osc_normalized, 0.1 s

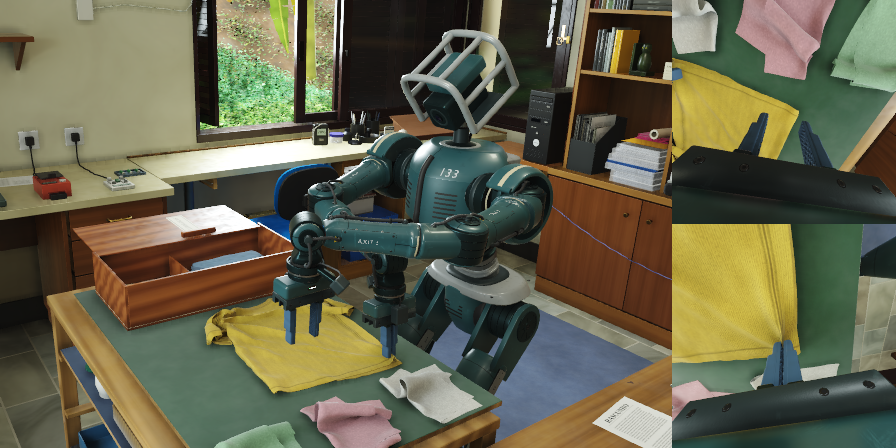R 385 184 40, 2 10 -100, -100 1 -2, 2. L 615 192 153, 0 -4 -100, 100 3 0, 44. Base. Camera 1245 1151 764, -56 -76 -32, -81 58 3

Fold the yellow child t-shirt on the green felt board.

[-0.031, 0.001, 0.000, 0.019, 0.004, 0.000, 0.98, 0.000, 0.000, 0.000, 0.000, 0.000, 0.000, 0.21, 0.000, 0.000, 0.000]
